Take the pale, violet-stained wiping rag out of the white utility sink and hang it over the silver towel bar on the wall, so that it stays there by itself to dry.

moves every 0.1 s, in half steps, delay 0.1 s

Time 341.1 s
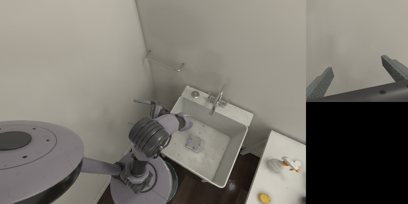C564 R448694332404507527524474593110e482624281

hold
R500506500
R500520500e500518502
R500536500e500536500
R500544500e500544500
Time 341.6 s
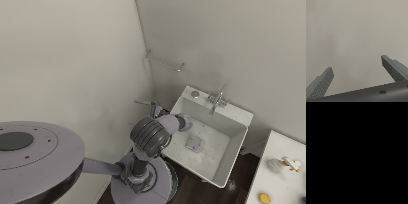C564 R448696332404507527524474593110e483626282

R500544500e500542502
R500538500e498540498
R500524500e494530493
hold
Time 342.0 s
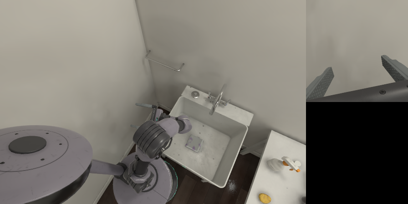C564 R448706332404507527524474593110e483635282

hold
hold
hold
hold
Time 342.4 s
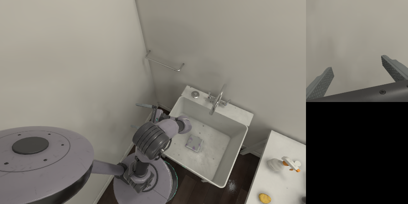C564 R448707332404507527524474593110e482637281

R517512504498508498497
R541524511497518497492
R563538517496526493500
R578550519493530489487
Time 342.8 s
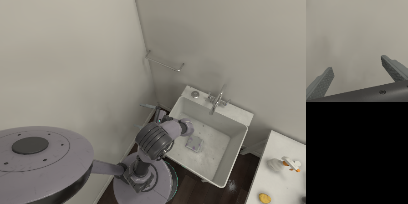C564 R454710334407509535532475591102e484637281

R589558521491532486500
R595560522492532483494
R597562519492532483500
R599564519490532482493
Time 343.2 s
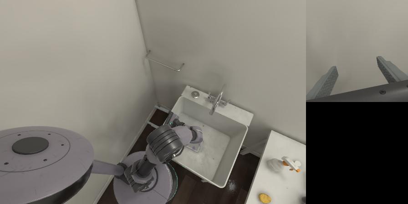C564 R474723339418519555550475583090e493641279

R599564519489530480500
R598566517488528482493
R595570513486528483500
R594572510484528485493
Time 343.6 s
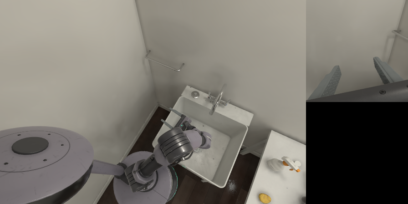C564 R495737343434532568563475573076e502645278

R591574504484528485500
R588580501483526487491
R583584496481526490500
R578588491480528492492
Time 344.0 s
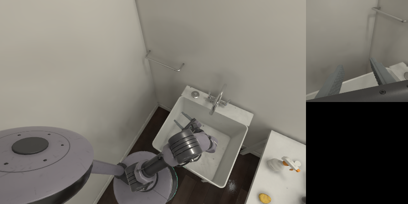C564 R514754344451545574574477563060e511652278

R570590482478528495500
R562594474476528495491
R552600468475526497500
R543602462474526502491
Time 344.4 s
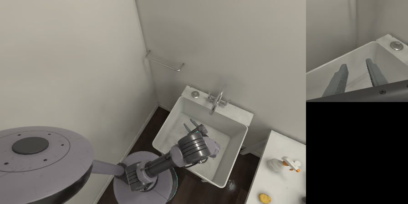C564 R528774339466558574584484551043e520660278

R536604459474526502500
R530604459472524502491
R526606459472522502500
R523608464473518500497
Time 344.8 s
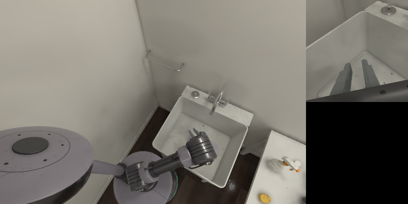C564 R536796331476570567593495538025e528671277

R522608470478514501500
R521608475484512504500
R518608480491508504500
R517608484495504503500
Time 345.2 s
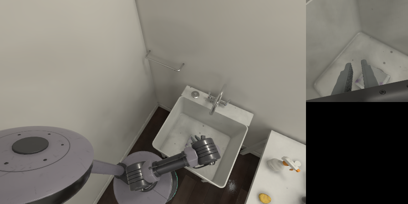C564 R540820325480578560596502529022e535687279

R518610488496504501500
R517610492
R515608495
R516606496
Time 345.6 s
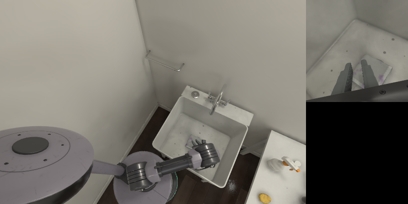C564 R543844322479578559596505527022e540710278

R514598499499502496500
R512586499501502494500
R510570500500502492500
R510554500
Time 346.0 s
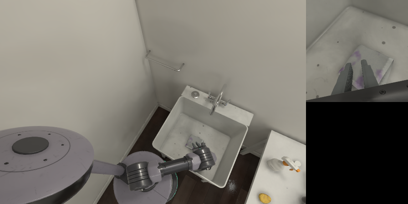C564 R546864322481578559596503527022e539731276

R508538500
R504526499501500496500
R502514500
hold
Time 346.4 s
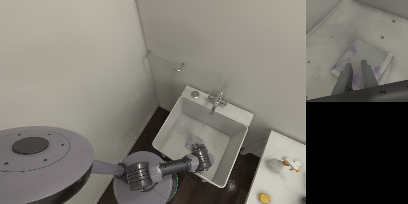C564 R547871322483578560596501527022e537741276

hold
hold
R502502500
R502506498
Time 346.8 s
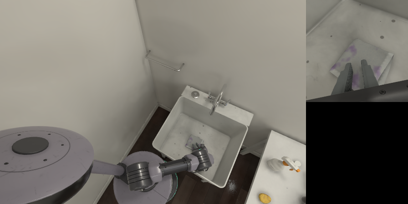C564 R547872322483578560596500527022e537741275

R501510496
R503510495
R503510497
R503512497
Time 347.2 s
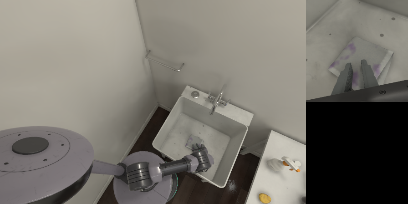C564 R548874321483578560596500527022e536743275

R501512496
R503510497
R502510498
R502510498
